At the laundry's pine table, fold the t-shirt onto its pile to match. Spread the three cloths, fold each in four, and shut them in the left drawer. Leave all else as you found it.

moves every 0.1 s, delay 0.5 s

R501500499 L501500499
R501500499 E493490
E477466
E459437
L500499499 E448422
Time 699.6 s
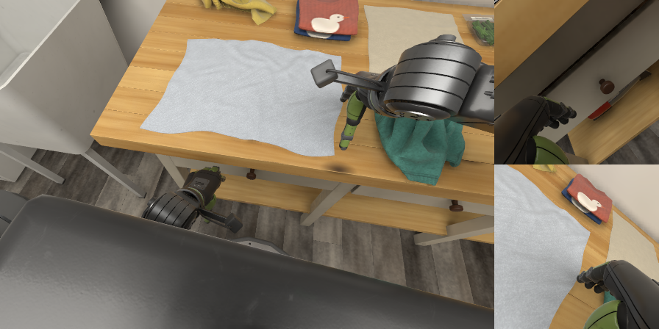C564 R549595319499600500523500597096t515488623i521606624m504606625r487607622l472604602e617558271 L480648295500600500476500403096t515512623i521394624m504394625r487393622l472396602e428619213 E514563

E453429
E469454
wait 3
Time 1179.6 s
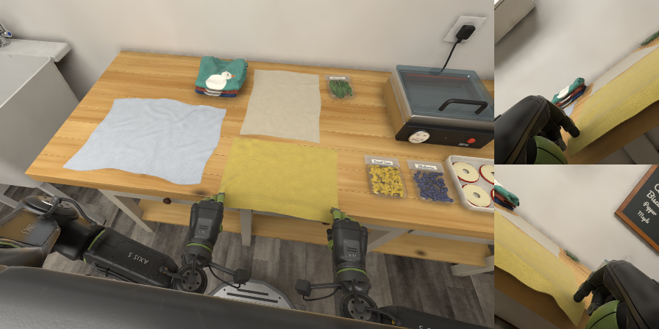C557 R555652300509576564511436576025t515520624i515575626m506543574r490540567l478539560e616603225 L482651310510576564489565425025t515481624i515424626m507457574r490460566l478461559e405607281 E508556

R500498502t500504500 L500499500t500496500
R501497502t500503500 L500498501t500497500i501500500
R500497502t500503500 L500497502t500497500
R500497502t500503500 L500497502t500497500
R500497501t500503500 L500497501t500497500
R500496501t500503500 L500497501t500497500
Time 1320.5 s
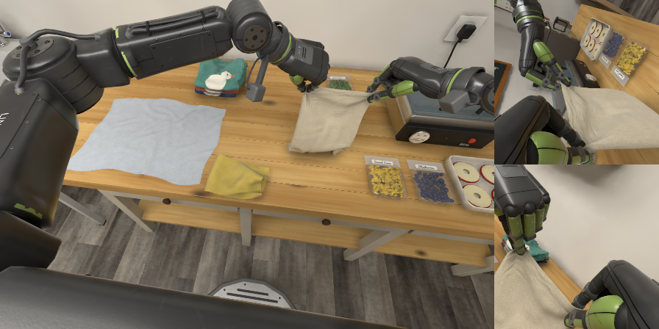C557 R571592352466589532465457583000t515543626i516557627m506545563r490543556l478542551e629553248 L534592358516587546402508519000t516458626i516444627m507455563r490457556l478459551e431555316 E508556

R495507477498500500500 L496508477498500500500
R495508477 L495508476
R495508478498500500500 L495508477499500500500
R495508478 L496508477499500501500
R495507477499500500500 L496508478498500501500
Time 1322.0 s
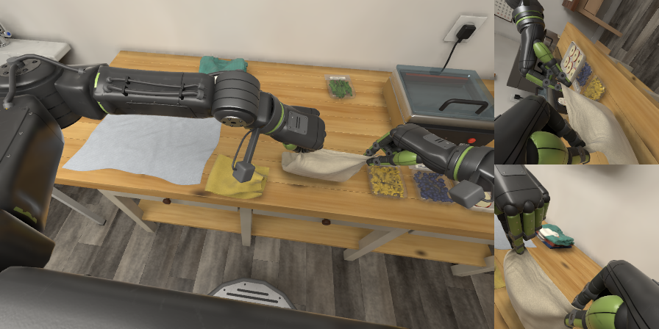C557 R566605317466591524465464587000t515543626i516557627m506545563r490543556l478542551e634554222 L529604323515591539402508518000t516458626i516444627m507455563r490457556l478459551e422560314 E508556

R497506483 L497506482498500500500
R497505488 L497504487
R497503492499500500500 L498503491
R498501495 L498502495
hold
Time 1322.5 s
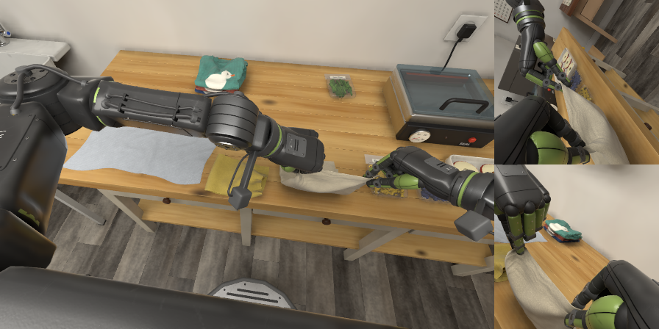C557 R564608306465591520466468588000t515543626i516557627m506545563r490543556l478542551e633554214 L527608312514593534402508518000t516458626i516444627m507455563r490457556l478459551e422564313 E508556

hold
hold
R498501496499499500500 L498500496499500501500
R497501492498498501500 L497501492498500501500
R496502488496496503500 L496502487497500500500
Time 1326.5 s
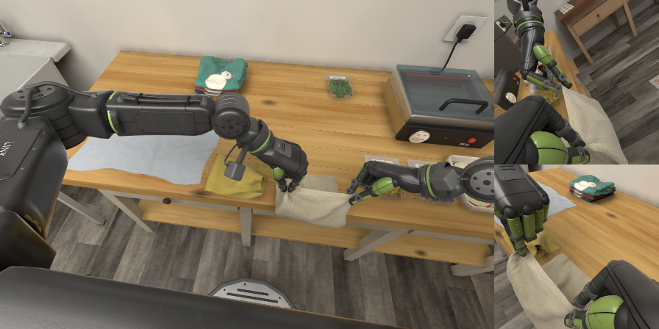C557 R559623305454585475463508593000t515543626i516557627m506545563r490543556l478542551e633556234 L522622310508599490401509513000t516458626i516444627m507455563r490457556l478459551e419570311 E508556

R499511515495499498500 L499512514494500501500
R499511514495499498500 L499512514495500501500
R499512513495500498500 L499512513495500501500
R499513511495502498500 L499513512495499501500e519507502
R499514511496503497500 L499514511495499501500
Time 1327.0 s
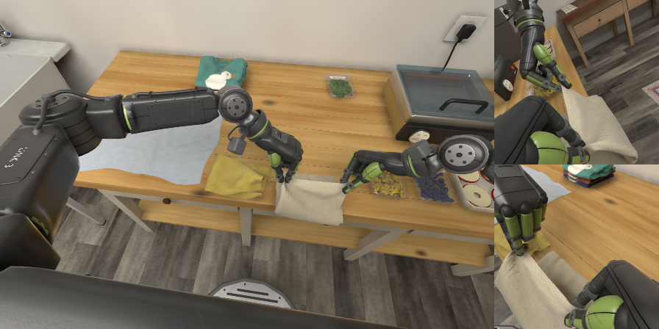C557 R559628314455582465464519591000t515543626i516557627m506545563r490543556l478542551e630557247 L522627319506597477401509511000t516458626i516444627m507455563r490457556l478459551e423575311 E508556

R500514510496504496500 L499515511496500501500
R500514509496504496500 L499515509496500501500
R500513507497503497500 L499513507496500500500
R499510505498502498500 L499510505497499500500
R499507503498501498500 L499507503
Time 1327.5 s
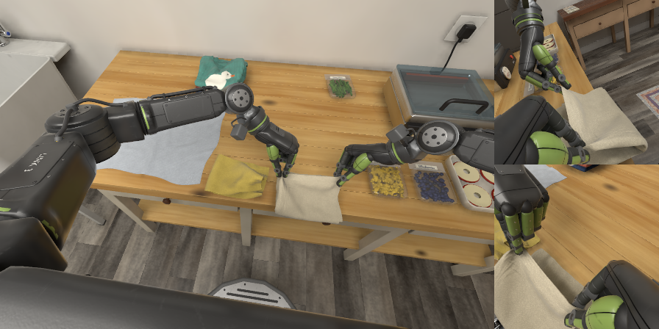C557 R559634322457580457465529589000t515543626i516557627m506545563r490543556l478542551e625560258 L522633326505594467401509509000t516458626i516444627m507455563r490457556l478459551e429580311 E508556

R500504501 L499504500499500501500
R499501499500501499500
L498500498500500500500
hold
hold
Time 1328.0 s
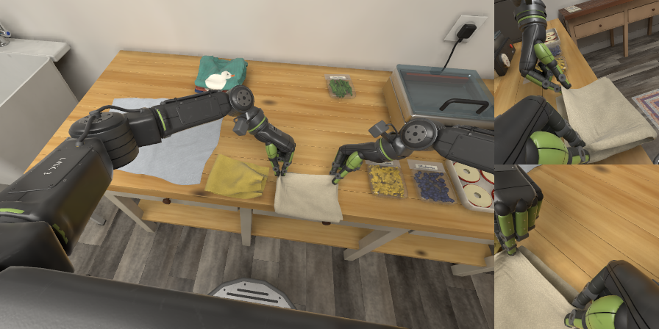C557 R559641327459579454471537589000t515543626i516557627m506545563r490543556l478542551e621562265 L522640331505591459401509508000t515458626i516444627m507455563r490457556l478459551e436584310 E508556

R500500500 L499501500
R500501501 L499501501
R500501501 L499501501
R500501501 L499501501
R500501501
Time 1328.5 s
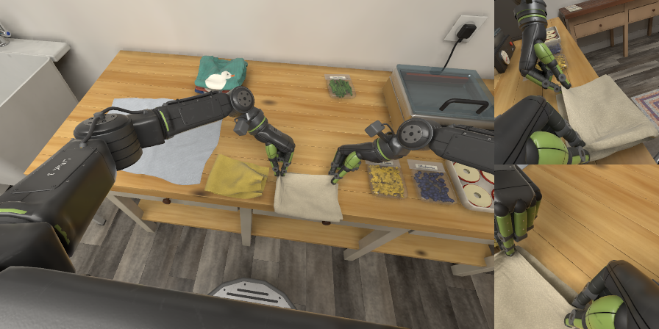C557 R559642327459579454473538589000t515543626i516557627m506545563r490543556l478542551e620563266 L522642332504591459401508508000t515458626i516444627m507455563r490457556l478459551e437584311 E508556

R500501501 L499500500
L499500500
hold
hold
hold
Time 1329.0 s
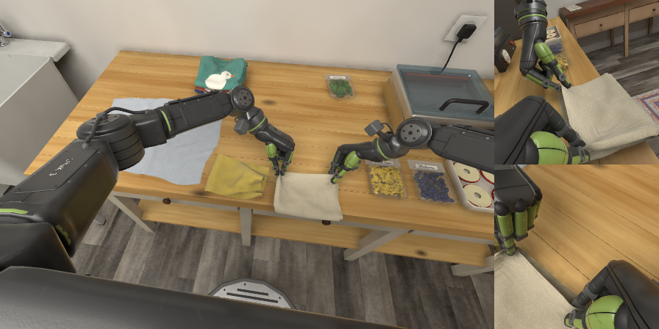C557 R560643328459579454473538588000t515543626i516557627m506545563r490543556l478542551e620563266 L522642333504591459401508508000t515458626i516444627m507455563r490457556l478459551e438585311 E508556

Rt502520493i503480492 Lt501479492i504522491
Rt501508497i502490496m500498503r500499504l501499502 Lt501491496i502511496m500501504r500500503l500501501
Rt501492499i500503498m500498508r500498508l501498505 Lt500506498i500497498m500501506r500502508l501502506
Rt500485499i499508499m500499509r500499505l501498507 Lt500512499i499492499m500502508r500502506l500502505
Rt500484498i499509499 Lt500513499i499491499m500500504l500501503
Rt499490499m500500503r500500502l500500503 Lt500508500m500500502r500500502l500500502
Rt500497500i500502500m500500502l500500502 Li500498500m500500502
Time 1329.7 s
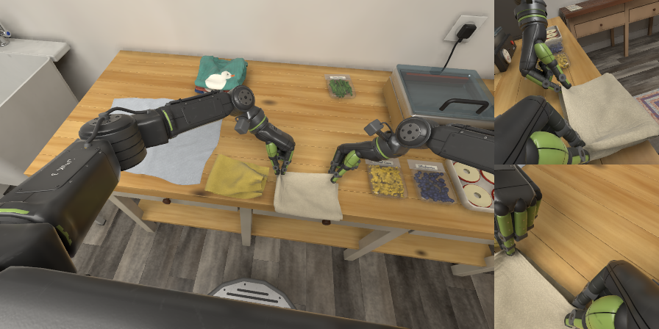C557 R560643329459579454473538589000t515543626i516557627m506545563r490543556l478542551e619563267 L523642334504591459401508508000t515458626i516444627m507455563r490457556l478459551e439585311 E508556

Rr500500502 Lr500500502l501500502
Rr500500502 Lm499500502r500500502
Lm499499502l500500502
Rr500499501 Lr500501501
Ll500500501
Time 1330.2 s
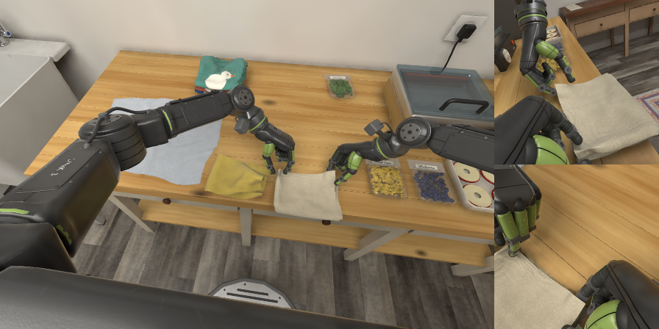C557 R560643329459579454473538589012t515528624i515566625m506544573r490541563l479539559e619563267 L523642334504591459401508508010t515471624i515436625m507457571r490459563l478461557e439585311 E508556

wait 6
R501498501 L499497499
R504497504 L499493500
R507496508e491501513 L500489502
R509495511 L500485503
R509491511502500499500 L500481503502499500500
R508489508505500499500 L499480502504498499500
R507487505509501497500 L498479501507496499500e492488503
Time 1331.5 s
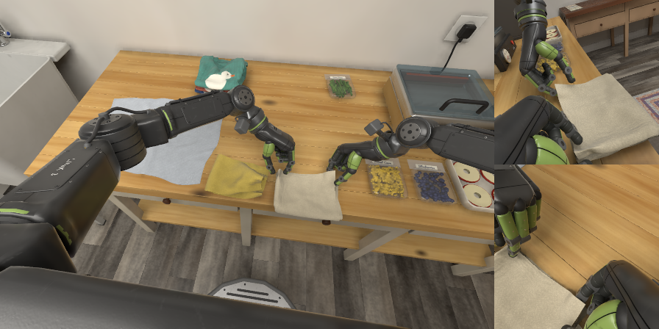C557 R560643330459579454473538589012t515528624i515566625m506544574r490540566l479539560e619563267 L523642334504591459401508508011t515471624i516436625m506456574r490460566l478461560e439584311 E508556

R506485503512501496500 L497479501509494498500e486486503
R505482502513501496500 L495479501511493498500
R504481502513501496500 L494480500511493498500
R504480501513501496500 L493479500510494498500
R504478500513501496500 L492480500510494498500
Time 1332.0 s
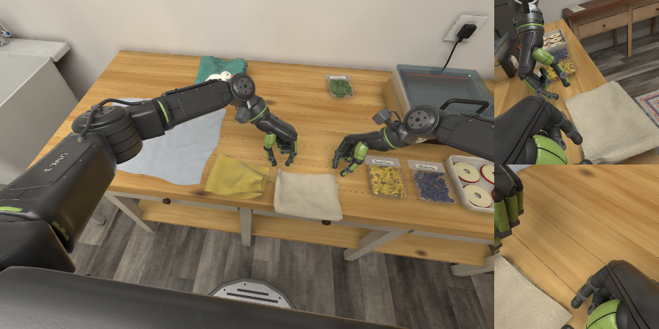C557 R565639335460581456473535590012t515528624i515566625m506544574r490540566l479539560e619562268 L523634336505592461401509507011t515471624i516436625m506456574r490460566l478461560e437581312 E508556

R503476499513501496500 L491480500511493498500
R501475499513501496500 L491481500510493498500
R500476498512501496500 L491482499509495498500
R499479498510500497500e500492497 L492486499508496498500
R499484498507500498500 L493490499506497499500
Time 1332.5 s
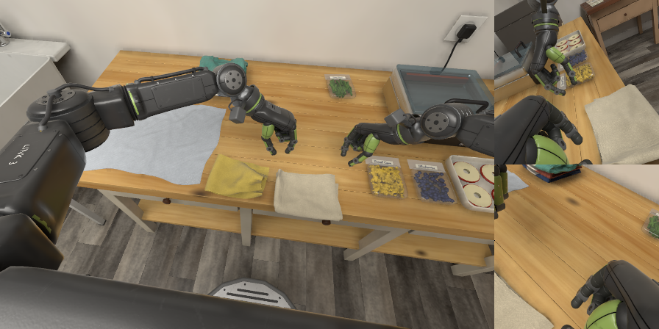C557 R568630338465591477477515596012t515528624i515566625m506544574r490540566l479539560e624556260 L521624338512597480401512497011t515471624i516436625m506456574r490460566l478461560e425572312 E508556

R499490498504501498500 L495494498503498499500
R499495498 L498497498
L499499498501499500500
hold
hold
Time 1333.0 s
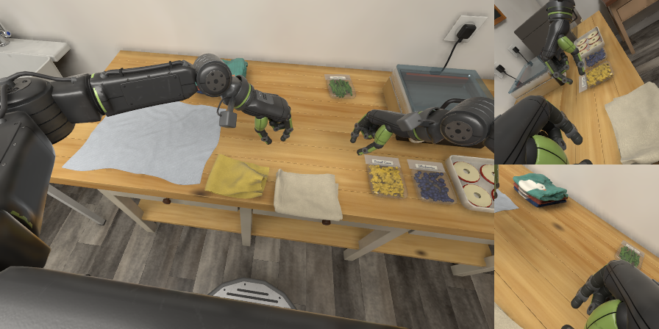C557 R570618340471596499478495597012t515528624i515566625m506544574r490540566l479539560e628551252 L517614340517599499402517489011t515471624i516436625m506456574r490460566l478461560e414566310 E508556

L499500496499498500500t499503500i499496500
L497500495499495501500
L495501492499491501500t500503500
L494502490499487502500i500499500e496494499
R498500498 L493504488499484502500e497495499
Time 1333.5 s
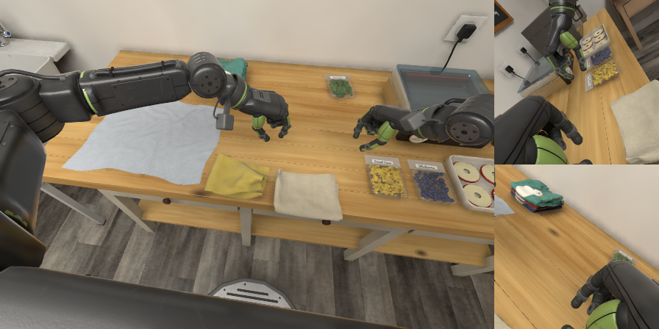C557 R570615340473596502479492597012t515528624i515566625m506544574r490540566l479539560e629550251 L516612340518598503402518487011t515471624i516436625m506456574r490460566l478461560e412565309 E508556

L493504488498482502500
L493507487497481502500
L493508488498481502500
L494508490498481502500
L495509491498481502500
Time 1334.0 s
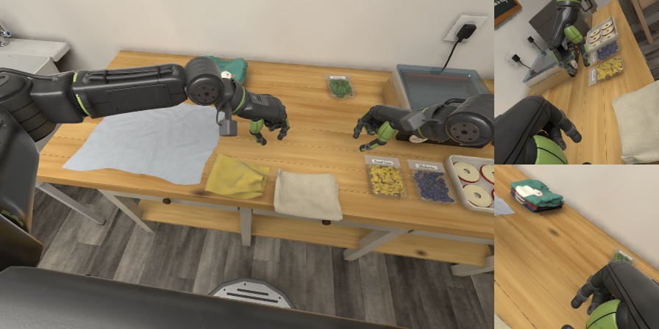C557 R570615340473596502479492597012t515528624i515566625m506544574r490540566l479539560e629550251 L514613338515599503405516475016t515475624i515432625m506456574r490460566l478461560e410563308 E508556

L495511491498481503500
L495512491498481503500
L496513492498482502500
L497513493498482502500
L497514495498481503500e517511505
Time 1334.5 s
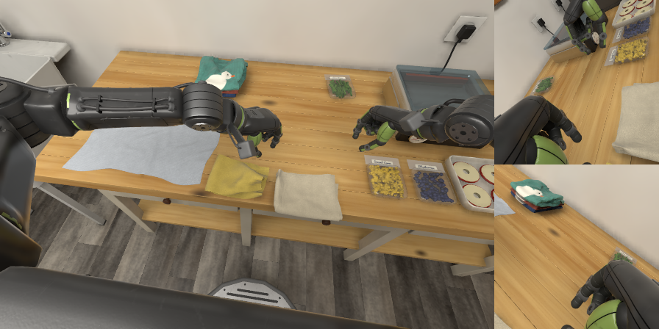C557 R570616340473596502479492597012t515528624i515566625m506544574r490540566l479539560e629550251 L511616333511599504418511443016t515475624i515432625m506456574r490460566l478461560e408566307 E508556

L497514495498481503500e519510505
L498515496498481502500e519511504
L499516497498483502500
L499518498499487502500
L499518499500492501500
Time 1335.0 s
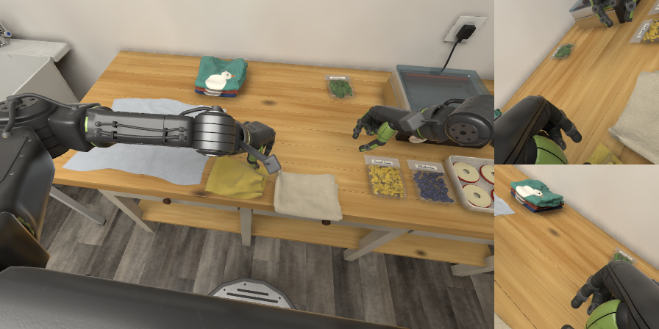C557 R570616340473596502479492597012t515528624i515566625m506544574r490540566l479539560e629550251 L509622329506600504442506419016t515475624i515432625m506456574r490460566l478461560e413573308 E508556

L499519499500497501500
L499518499
L499514498
L499509498
hold
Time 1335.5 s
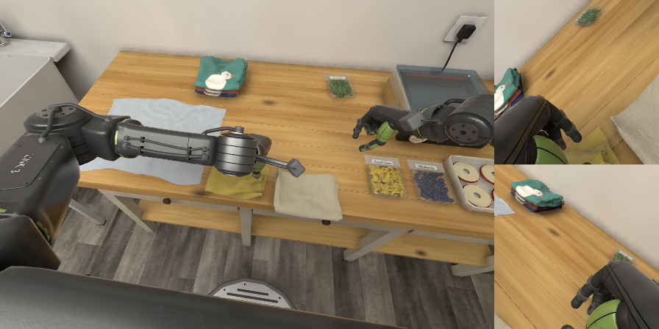C557 R570615340473596502479492597012t515528624i515566625m506544574r490540566l479539560e629550251 L508630328501600502470502404016t515475624i515432625m506456574r490460566l478461560e422579309 E508556

hold
L499500499
hold
hold
L499501499
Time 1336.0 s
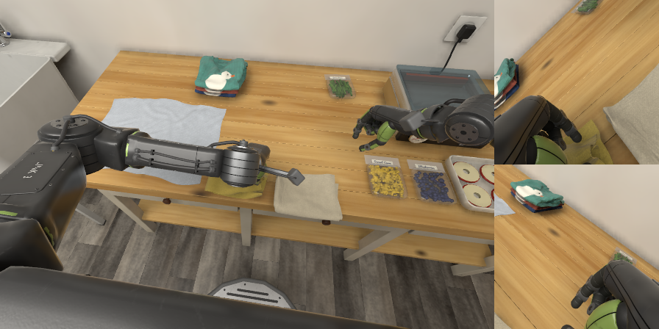C557 R570615340473596502479492597012t515528624i515566625m506544574r490540566l479539560e629550251 L508638328500600502473502404016t515475624i515432625m506456574r490460566l478461560e423584308 E508556

L499503499
L499505499
L499507499
L500508498
L500509498
L499509498
L499508499
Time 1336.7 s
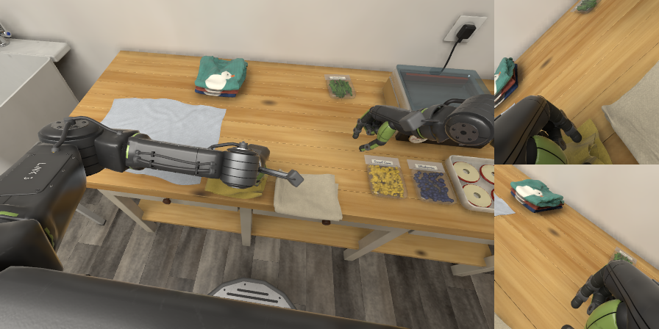C557 R570615340473596502479492597012t515528624i515566625m506544574r490540566l479539560e629550251 L508640328500600502473501404016t515475624i515432625m506456574r490460566l478461560e423584308 E508556

L499505499
L499503499
hold
L499501499
hold
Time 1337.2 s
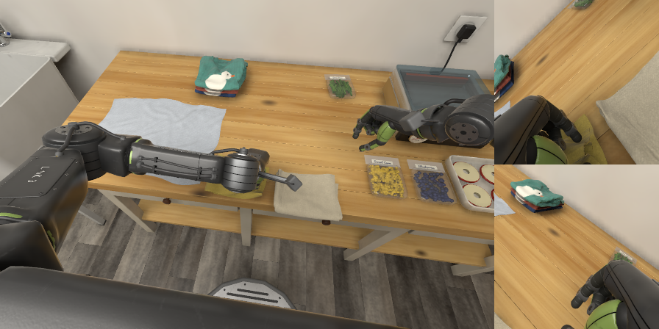C557 R570615340473596502479492597012t515528624i515566625m506544574r490540566l479539560e629550251 L508644328500600501473501404016t515475624i515432625m506456574r490460566l478461560e423587307 E508556

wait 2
Lt500505500i500495500
L499501498t500519500i500483500
L499502498t500534498i500472500
Lt500536497i499476500
Lt500528495i500487499
hold
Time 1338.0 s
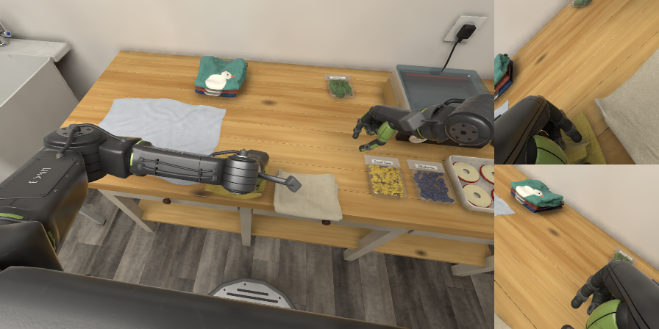C557 R570615340473596502479492597012t515528624i515566625m506544574r490540566l479539560e629550251 L508645328500600502473502404016t515475624i515432625m506456574r490460566l478461560e423587306 E508556

Lt500496501
Lt500488503
Lt500488503
L499500498t500493502
Lt500496501
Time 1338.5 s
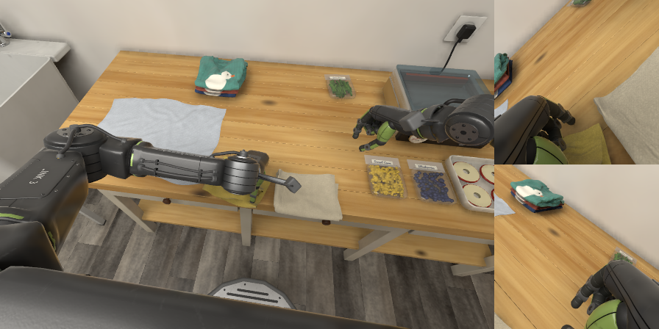C557 R570615340473596502479492597012t515528624i515566625m506544574r490540566l479539560e629550251 L508646328500600501473501404073t515517621i515402625m506456574r490460566l478461560e423588306 E508556

hold
Lt500497500
hold
hold
hold
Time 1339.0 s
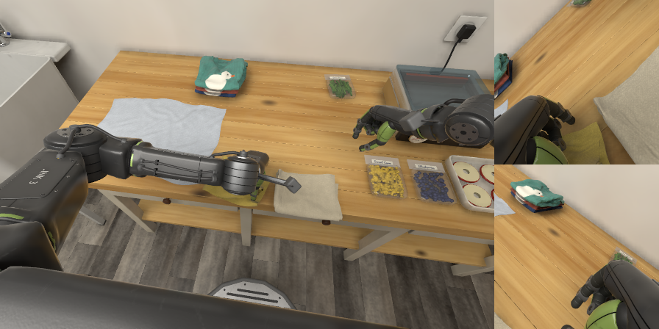C557 R570615340473596502479492597012t515528624i515566625m506544574r490540566l479539560e629550251 L508645328500600502473502404063t515506624i515402625m506456574r490460566l478461560e423588306 E508556

L499500498
hold
hold
Lt500500501
L499501498t500501501
Le502497502
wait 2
Lt500501499
hold
L499500498
L500498498t500501499
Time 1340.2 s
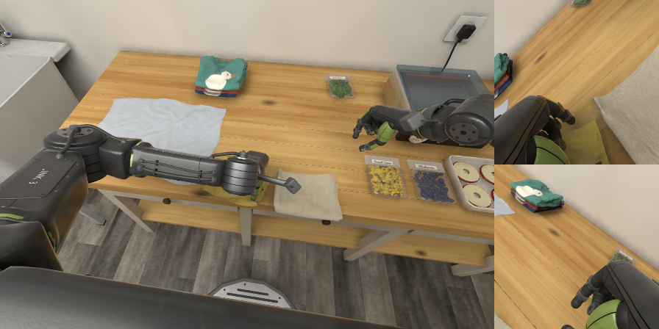C557 R570615340473596502479492597012t515528624i515566625m506544574r490540566l479539560e629550251 L507645328500600502473502404060t515504625i515402625m506456574r490460566l478461560e423587306 E508556

L500494499
L499489499
L499486499
L499484499500502499500
L499483499501505499500t500499501
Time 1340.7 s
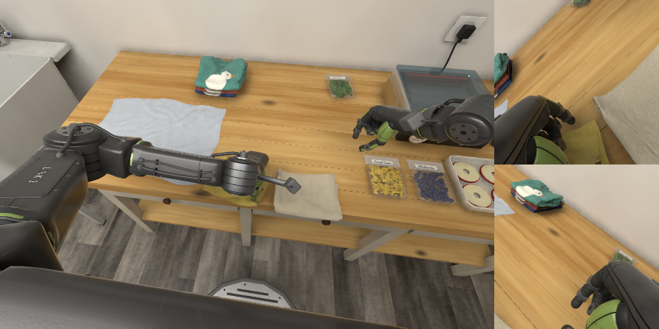C557 R570615340473596502479492597012t515528624i515566625m506544574r490540566l479539560e629550251 L507646327500600501473501404061t515505624i515402625m506456574r490460566l478461560e423587306 E508556

L499484499502510499500
L499485500503515498500e485484501
L499485500504519497500e482484499
L499486501504519497500e482485498
L500487502503519497500e483485498
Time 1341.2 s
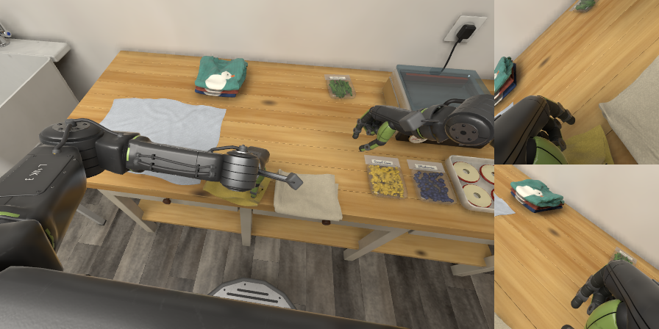C557 R570615340473596502479492597012t515528624i515566625m506544574r490540566l479539560e629550251 L508640327501600501472502404061t515505624i515402625m506456574r490460566l478461560e422585307 E508556

L500487503503519497500e485484498
L499488504504518497500e486483498
L499489505504518497500e489484498
L500491504503516497500
L500494503502514498500
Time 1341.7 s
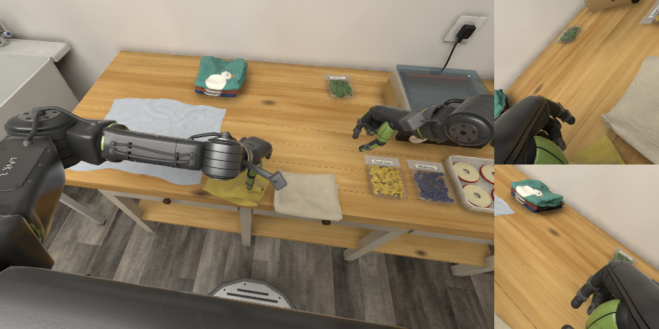C557 R570616340473596502479492597012t515528624i515566625m506544574r490540566l479539560e629550251 L508632328505600506447508415061t515504625i515402625m506456574r490460566l478461560e414577307 E508556

L500496502502510499500
L500497502501506499500
L500499499501503499500
hold
hold
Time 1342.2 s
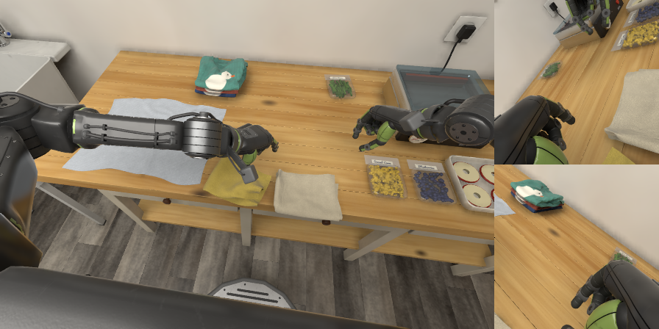C557 R570615340473596502479492597012t515528624i515566625m506544574r490540566l479539560e629550251 L508626331512599509423515438061t515504625i515402625m506456574r490460566l478461560e406569305 E508556

hold
hold
hold
L500501498
hold
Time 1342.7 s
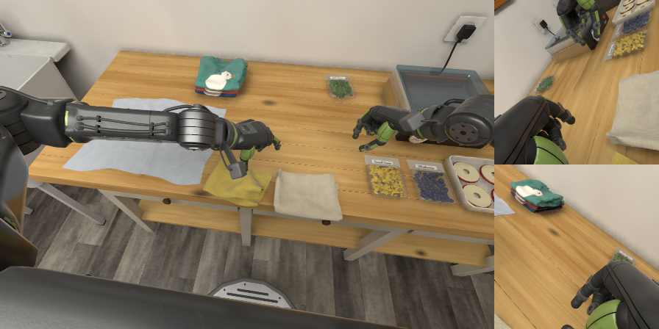C557 R570616340473596502479492597012t515528624i515566625m506544574r490540566l479539560e629550251 L509624332515598510417518447061t515504625i515402625m506456574r490460566l478461560e405567305 E508556

L499501498
L499501498
hold
Lt500495500i500507501
L500500497499499500500t500489500i500514501
L499500495499498501500i500512500
L499501493499496502500t500491499i500509499
L499502492498494502500t500490500i500510500
L499502492498492502500t500490500i500512500
L498502491498491502500t500489500i500510500
L498504491498491502500t500491500
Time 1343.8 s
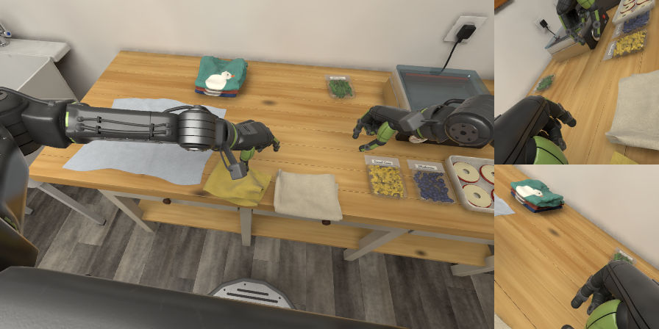C557 R570616340473596502479492597012t515528624i515566625m506544574r490540566l479539560e629550251 L509625332515598510417518447051t515499625i515409626m506456574r490460566l478461560e405567305 E508556

L498505492498491502500t500493499i501511498m500500499r500500499l500500499
L499505492498491502500t500499500i500501500m501500500r499500500l501500500
L499505492498491502500t501489498i501511498m500500499r500500499l501500499
L499506493498491502500t500500501i499496501m500500501r500500501l500500501
L499506493497491502500
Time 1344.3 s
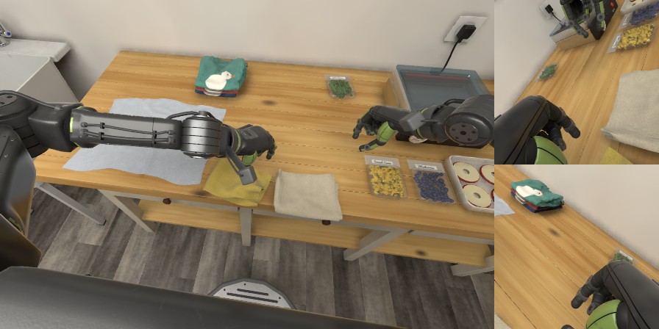C557 R570616340473596502479492597012t515528624i515566625m506544574r490540566l479539560e629550251 L508625329511599508424513437027t515483625i515427626m506456574r490460566l478461560e407570305 E508556

L499507494497491503500t499505501
L499507495498491503500
L499508495498491502500
L498508495498491502500e511502504
L499508496498492502500e510502504
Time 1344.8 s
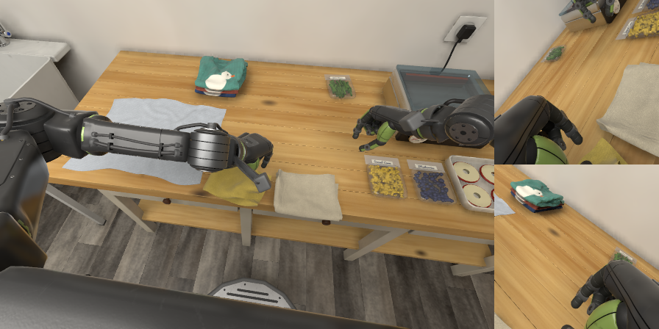C557 R570616340473596502479492597012t515528624i515566625m506544574r490540566l479539560e629550251 L507628325506600505435508424012t516472624i516436624m506456573r490460565l479461559e411574306 E508556

L499507497499494502500
L499510497
L499511497
L499511497
L499510498
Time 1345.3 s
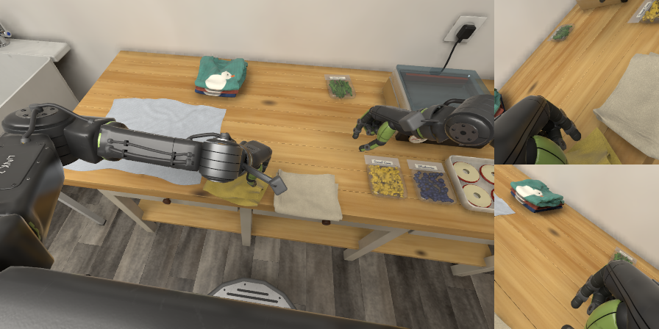C557 R570616340473596502479492597012t515528624i515566625m506544574r490540566l479539560e629550251 L507632323502600501449502414020t515477625i515430626m506456575r490460566l478461560e416577308 E508556

L499508498
L499505498
L499502499
hold
hold
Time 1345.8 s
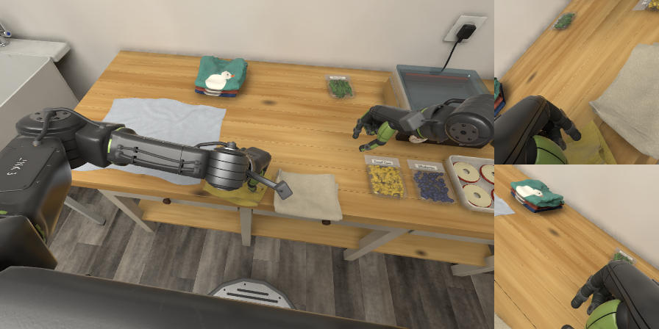C557 R570615340473596502479492597012t515528624i515566625m506544574r490540566l479539560e629550251 L507636322500600501454500411020t515477625i515429626m506456575r490460566l478461560e418580308 E508556

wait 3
L499499499
hold
L499500499
hold
hold
L499501499
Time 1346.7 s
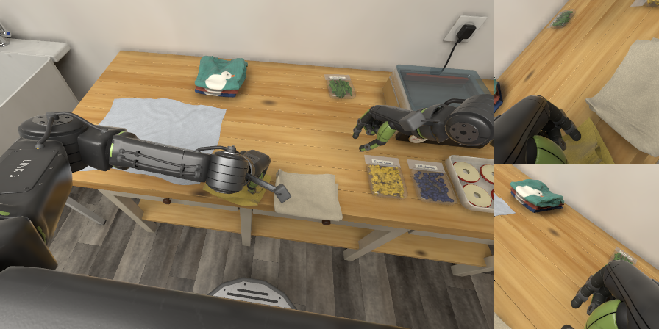C557 R570615340473596502479492597012t515528624i515566625m506544574r490540566l479539560e629550251 L507639322500600501453500412020t515477625i515429626m506456575r490460566l478461560e418581307 E508556

L499503499
L500505499
L500506498
L499507498
L499508498
L499509499
L499509499
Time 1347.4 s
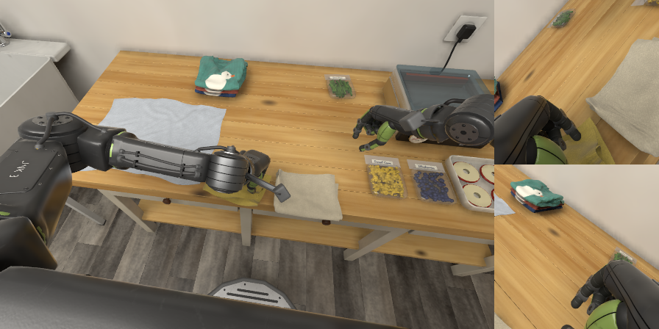C557 R570615340473596502479492597012t515528624i515566625m506544574r490540566l479539560e629550251 L506639322500600501453500411020t515477625i515429626m506456575r490460566l478461560e418581307 E508556

L499508499
L500506498
L500505498
hold
L499502498
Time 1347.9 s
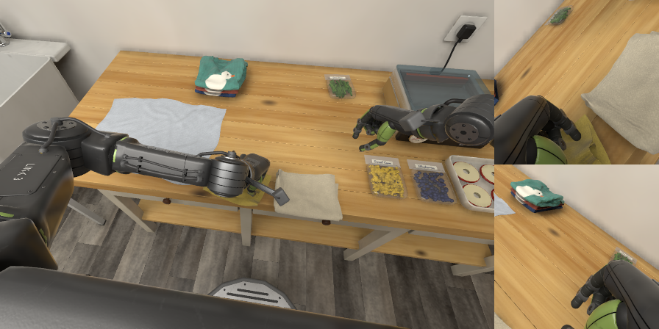C557 R570615340473596502479492597012t515528624i515566625m506544574r490540566l479539560e629550251 L507643322500600501453500412020t515477625i515429626m506456575r490460566l478461560e418583306 E508556

hold
Lt501500500
L499502499
Lt502505499i500495499
Lt502519499i500481499
L500502500t502527499i500472499
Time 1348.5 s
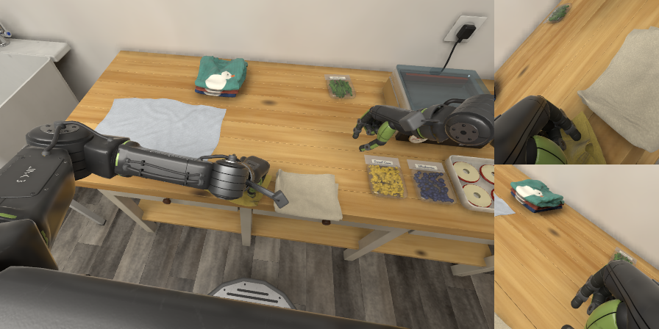C557 R570615340473596502479492597012t515528624i515566625m506544574r490540566l479539560e629550251 L507645322500600501453501412019t514477625i515429626m506456575r490460566l478461560e418585306 E508556

L500502500499500500500t501526498i500475498
L500501500t500518498i500483498
L500500500t499501500i501492498
L500500500t499493502i501499500
L500500500t499491502i500505501
L500500500i499510502
L500500500i500510502
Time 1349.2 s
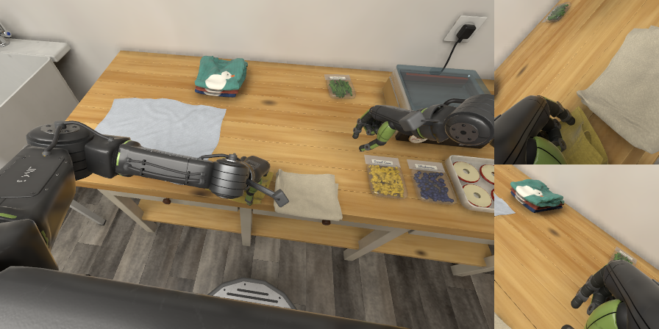C557 R570615340473596502479492597012t515528624i515566625m506544574r490540566l479539560e629550251 L507646323500600500453500412065t516507623i515399624m506456575r490460566l478461560e418585306 E508556

L500500500t500491500i500515502m500500499r500500499l501500499
L500501500499500500500t501478500i501524501m500500497r500500497l501500497
L500501500t501473498i501528499
L500502500t501484498i501518498m500500497r500500497l501500497
L500502500t500487497i501514497m500500497r500500497l501500497
